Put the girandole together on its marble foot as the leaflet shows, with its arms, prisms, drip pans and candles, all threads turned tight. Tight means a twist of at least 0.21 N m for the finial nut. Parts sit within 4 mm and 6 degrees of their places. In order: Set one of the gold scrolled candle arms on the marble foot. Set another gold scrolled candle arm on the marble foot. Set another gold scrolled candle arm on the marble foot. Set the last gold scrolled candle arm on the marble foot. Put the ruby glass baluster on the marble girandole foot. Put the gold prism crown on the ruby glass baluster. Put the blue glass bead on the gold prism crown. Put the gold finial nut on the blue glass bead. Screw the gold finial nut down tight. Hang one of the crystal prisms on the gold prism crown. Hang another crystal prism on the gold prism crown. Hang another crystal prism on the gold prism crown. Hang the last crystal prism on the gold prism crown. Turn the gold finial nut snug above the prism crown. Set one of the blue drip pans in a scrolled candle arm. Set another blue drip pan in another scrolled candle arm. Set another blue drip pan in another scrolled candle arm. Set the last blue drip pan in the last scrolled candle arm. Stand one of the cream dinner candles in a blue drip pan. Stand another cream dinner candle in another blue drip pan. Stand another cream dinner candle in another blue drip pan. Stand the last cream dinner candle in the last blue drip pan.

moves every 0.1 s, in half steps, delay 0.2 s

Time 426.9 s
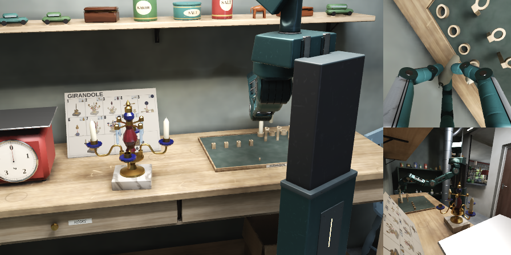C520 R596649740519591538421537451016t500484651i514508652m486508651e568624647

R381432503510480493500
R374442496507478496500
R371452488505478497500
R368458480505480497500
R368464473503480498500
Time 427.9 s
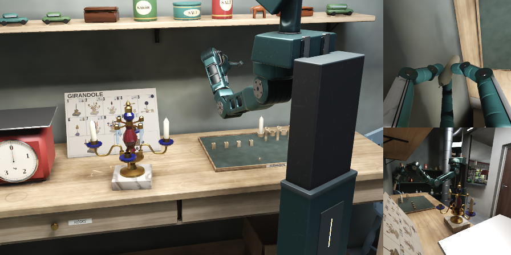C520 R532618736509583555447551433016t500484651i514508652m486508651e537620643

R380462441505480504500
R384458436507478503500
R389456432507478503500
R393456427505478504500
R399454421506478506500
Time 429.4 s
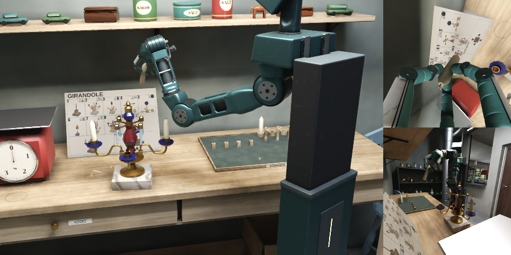C520 R450588671465572560487560421016t500484651i514508652m486508651e495615609

R453512373499476496500
R460518370498476494500
R468522367497476492500
R481530368498478489500m515492492
R493538367498478487500
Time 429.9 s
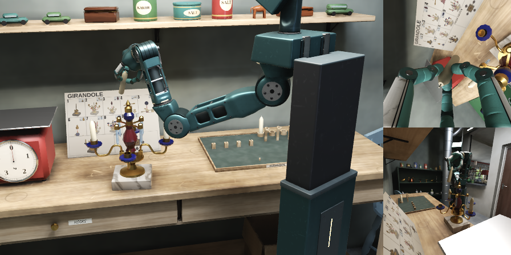C520 R436590638454573551506560420016t500484651i514508652m486508651e489619588

R508548372499482484500
R519556378498484479500
R532566387499488477500
R540574398500490476500
R539582418500492478500
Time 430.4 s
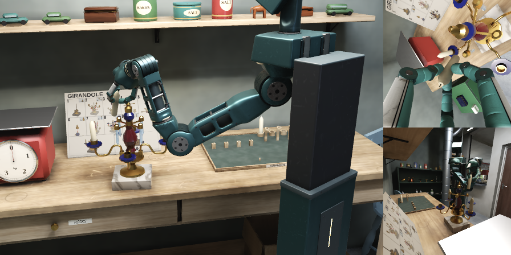C520 R435601603456579542528557422016t500484651i514508652m486508651e491626567

R533582442500494483500
R521568471501498490500
R509552492
R501528502499500498500
hold
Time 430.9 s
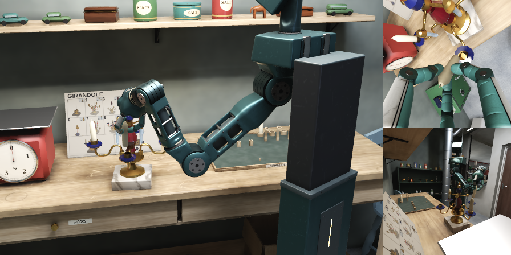C520 R444621584467585540542552425016t500484651i514508652m486508652e502638555

R500500500
hold
hold
R499504498501500494500
R498508497502502489500
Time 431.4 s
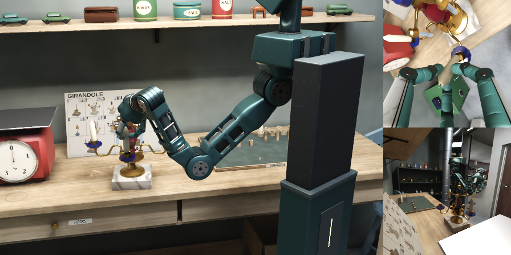C520 R444625584467586540542551425016t500484651i514508652m486508652e504641556

R499508498503502491500
R500508500
R502504499497500499500
R501502497491500501500
R501500502488500501500i484492490m515493492
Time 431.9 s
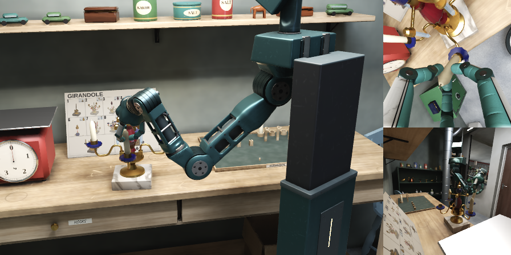C520 R444627583473587541544549425016t500484651i514508652m486508652e504640556

R500502507487500499500
R499504513487500499500
R499506513487500499500
R499506510487500499500
R500506507
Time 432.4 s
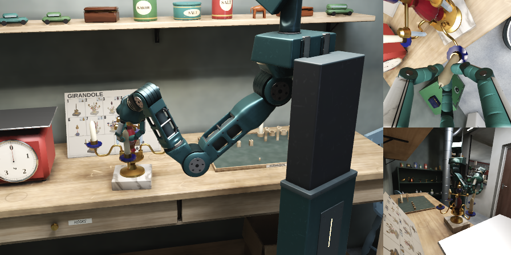C520 R444628584473591532544541421016t500484651i514508651m486508652e502639558

R500508507496500501500
R500510507i484492491m515493492
R501512504500500500500
R499512503
R499510503502500499500
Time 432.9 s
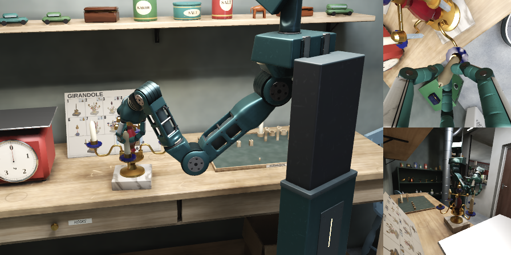C520 R444630586473592527544537418016t500484651i514508651m486508652e502639562

R501508502
R501506504497500499500
R501502504493500500500
R501502504i484492491m515493492
Ri484492491m515493492
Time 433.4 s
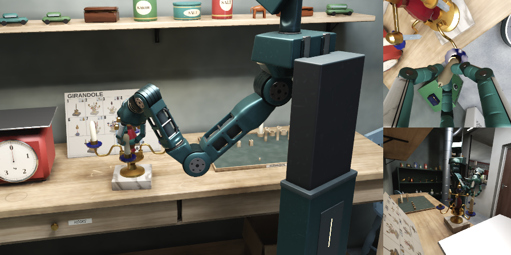C520 R444632587473593526545535418016t500484651i514508651m486508651e502640563

Ri484492491m515493493
Ri484492491m515493493
Rt500508497i488494494m511495495
Rt500503499i496498498m504498498
Rt500499500i501500500m499500500
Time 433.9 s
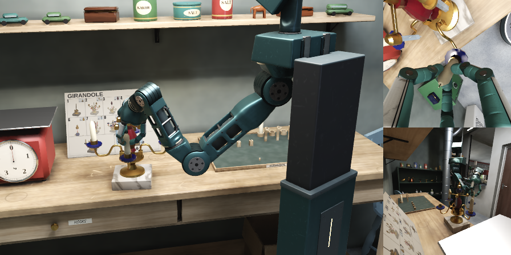C520 R444632587473593525545535417016t500484652i514508652m486508652e502640563

hold
Rt500498500i501501500m499501500
Rt500498500i502501500m498501500
Rt500497500i503502500m497502500
hold
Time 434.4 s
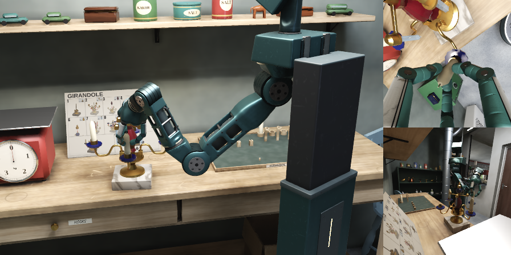C520 R444632587474593525545535417021t500481652i516509652m484509652e502640563

Rt500498500i502501500m498501500
Rt500498500i502501500m498501500
R500496500
R502476499
R505454497t500498501i502501501m498501501
R508434497
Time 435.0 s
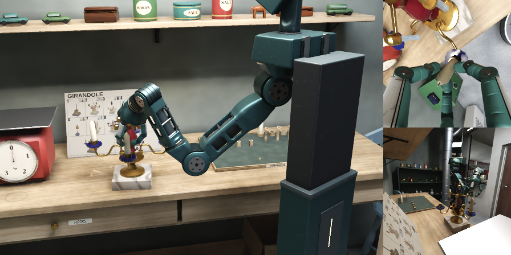C520 R444632587474593525545535418028t500477652i520511652m480511652e502640563

R509422506500502500500
R511416541504510502500t500499500
R513418580505520504500
R517432607507526503500
R518446620507530503500
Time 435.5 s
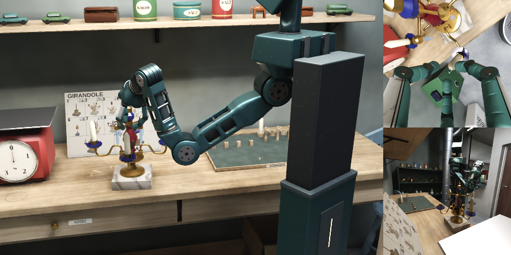C520 R446615590473593527542536417032t500475653i521512653m479512653e493629563

R525458626506530501500
R529466625506530501500
R533476625507530500500
R536482628506528498500
R538488628504526499500
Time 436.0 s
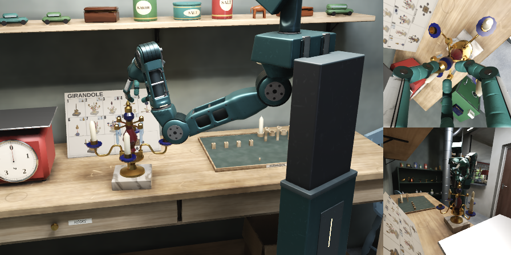C520 R452601621480591537519541411033t500475653i521512653m479512653e488618581

R543494628503524501500
R549502623502524499500
R554506620501524497500
R559514617499522496500
R563522614498520497500
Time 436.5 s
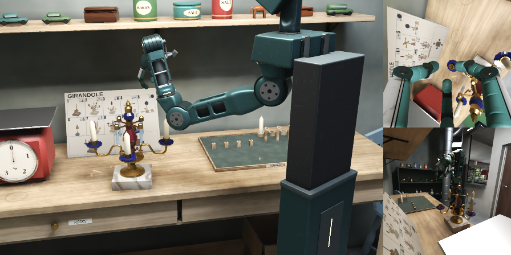C520 R463598655491590543497543410033t500475653i521512653m479512653e492615603

R569534610497520495500
R575542604494520494500
R579548596494520494500
R585550590492520496500
R589554582491520497500
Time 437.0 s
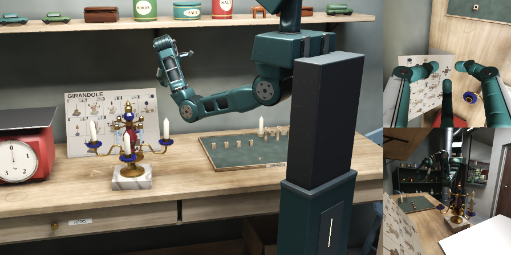C520 R483607687505592539480540410033t500475653i521512653m479512653e507616625

R594554579491518497500
R598552574492518498500
R603550570491520501500
R609544564492520503500
R613538561493522504500
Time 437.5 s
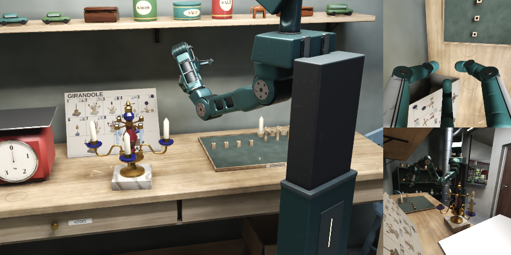C520 R508621708513595530465532412033t500475653i521512653m479512653e523618637

R616532557494522506500
R621526554497522507500
R622524548498522508500
R626524543499522510500
R627526538501522509500
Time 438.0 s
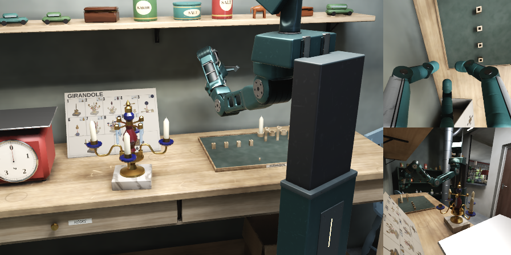C520 R539630723513597521447525419033t500475653i521512653m479512653e542617647

R626532533501522509500
R623542528501522509500
R615552524503520508500
R594564518502516506500
R567570513502512503500
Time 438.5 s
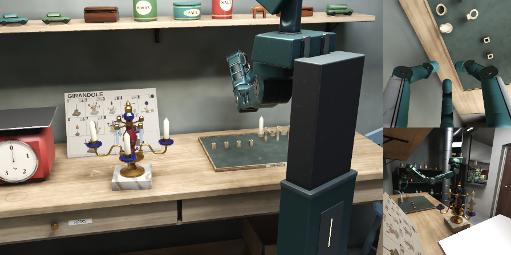C520 R572640732509598519430519432033t500475653i521512653m479512653e561617650

R536562507501508502500
R512548504
R501526502
hold
hold
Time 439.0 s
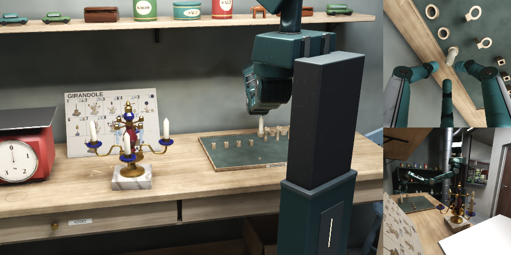C520 R585654735507598519424518437033t500475653i521512653m479512653e566619649

hold
R501518502
R501536502
R502546503503500501500
R502546503
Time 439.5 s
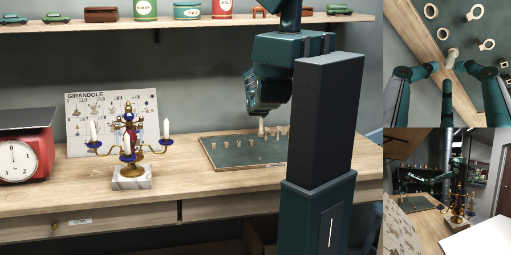C520 R585658735507598519424518437033t500475653i521512653m479512653e566620649

R501540502
R501528502
R500516500
hold
hold
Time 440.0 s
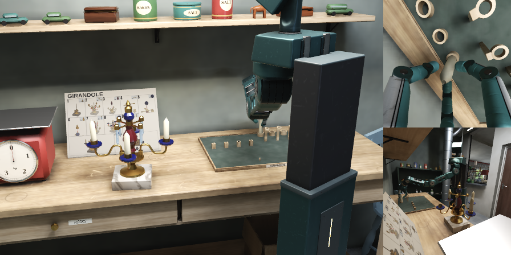C520 R585668735507598520424518438033t500475653i521512653m479512653e567623647

Rt500504500i497498500m503498500
Rt500506500i495497500m505497500
Rt500506500
Rt500506500i495497500m505497500
Rt500506500i495497500m505497500
Rt500506500i495497500m505497500
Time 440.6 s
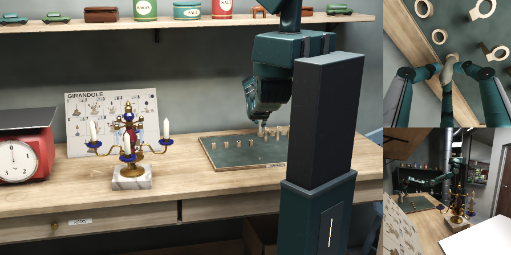C520 R585668735507598520424519438023t500480653i517510653m483510653e566623647

Rt500503498i496497498m504498498
Rt500508495i489494493m511494493
Rt500513493i484491490m516491490
Rt500513493i483490490m517490490
hold
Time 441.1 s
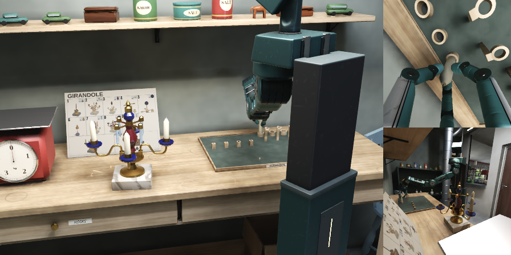C520 R585668735507598520424519438016t500484653i515508653m485509653e566623647

hold
R501480502
R498458501
R484438501498498501500
R462430501498494501500
R425434500497490502500
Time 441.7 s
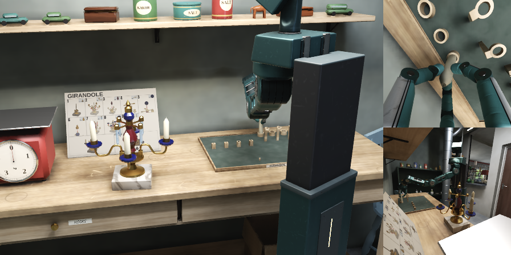C520 R585662735507598520424518438015t500485652i514508652m486508652e566621648

R388446496492486503500
R369460492492482503500
R364472488492482503500
R364480481492482503500
R365482475492482503500
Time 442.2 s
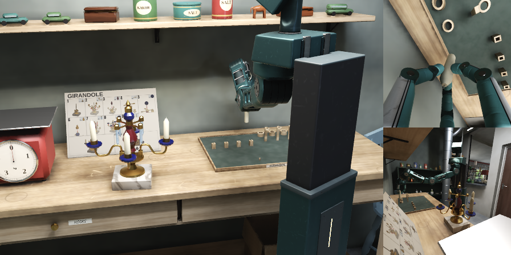C520 R560648735503599516432514428015t500485652i514508652m486508652e553614650

R368486469491482504500
R367486464491484501500
R369486456491484501500
R373486451491482501500
R375486444491482501500
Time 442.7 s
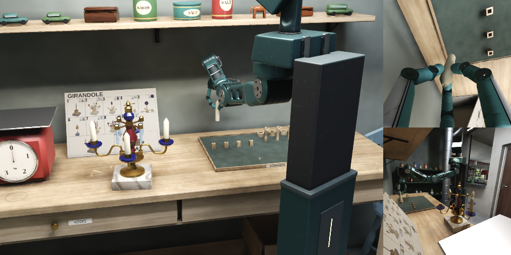C520 R528644728499600509442507419015t500485652i514508652m486508652e538609649

R378486437491482501500
R381484431491482501500
R383484427493482500500
R387482422492482498500
R392480418492482498500
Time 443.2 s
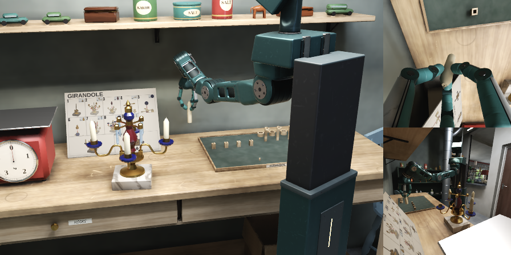C520 R495641712498600501457500410015t500485652i514508652m486508652e521603642

R396474413493482500500
R401472410493484500500
R404462408496484501500
R410452409498484504500
R415440413498484508500
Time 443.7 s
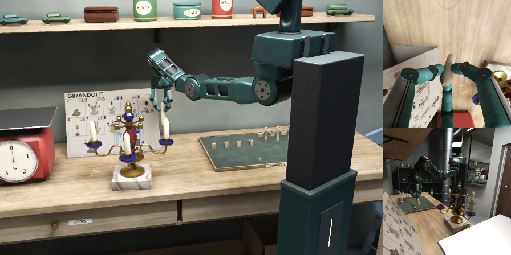C520 R466635690500600495472495404015t500485652i514508652m486508652e505596632

R420434417498486511500
R434450419497488509500
R446476428496490508500
R469508454495492503500
R487528480
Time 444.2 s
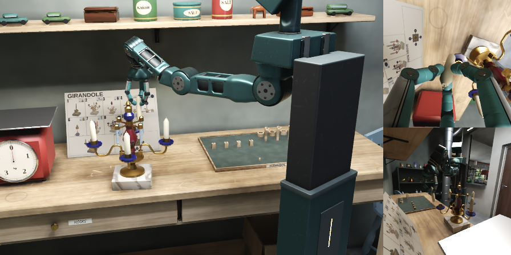C520 R442620665494600493486492401015t500485652i514508652m486508652e493588618

R498524497
hold
hold
Rt500511495i483492490m517490490
R500500500
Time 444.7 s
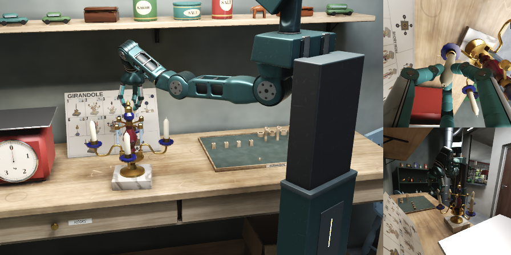C520 R439624661493599491489490401015t500485652i514508652m486508652e493591617

R499506503497500499500
R501510504493500500500
R502510503
R501508502497500499500i483492491
R500506500502500499500i483492491
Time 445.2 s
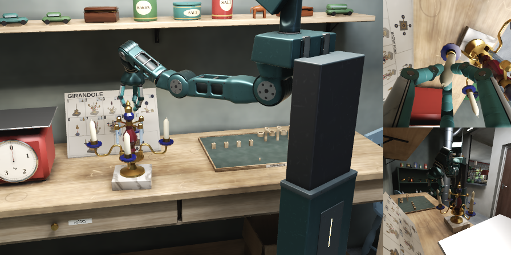C520 R439625661493599488489488401015t500485652i514508652m486508652e493590618

R500502500506500501500i483492491
R499504498510500501500i483492490
R499504496513500501500i483492490
R501506490514500500500i483492490
R502506489513500501500i483492491
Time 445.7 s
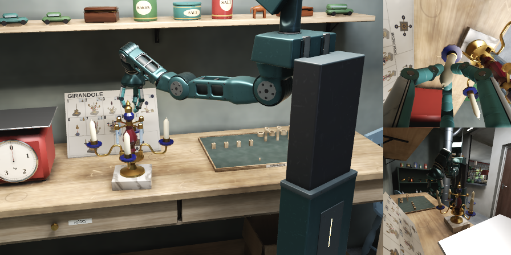C520 R439626661493599491489490401015t500485652i514508652m486508652e493593617

R501506487512500499500i483492491
R502506489509500499500i483492491
R502508492i483492491
R501510494501500502500i483492491
R501512494i483492490
